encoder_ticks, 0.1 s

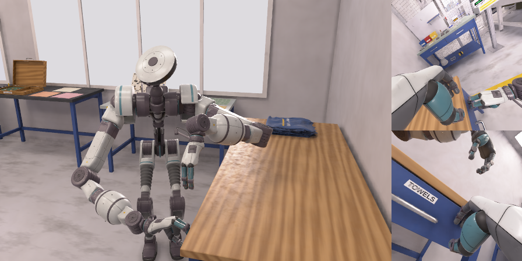R joints 73 26 -60 81 -17 17 63, 821 118 692, 42 71 -57, 30 49 82, 43, tips 21 26 153, 30 90 155, 6 89 154. L joints 105 47 -61 112 57 -83 45, 769 137 947, 0 0 -100, -97 24 0, 43, tips 21 -26 153, 30 -89 154, 6 -89 155. Torso joints 323. Base. Camera 2015 41 1587, -95 9 -31, 10 99 0
2876,2343,1365,2964,1857,2238,2759,43,21,26,153,30,90,155,6,89,154,3246,2577,1356,3326,2696,1107,2557,43,21,-26,153,30,-89,154,6,-89,155,323,0,0,2048

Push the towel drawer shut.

2879,2338,1362,2959,1856,2236,2759,44,21,26,153,30,92,155,6,89,154,3246,2577,1356,3326,2697,1107,2557,42,21,-26,153,30,-90,154,5,-90,154,323,0,0,2048
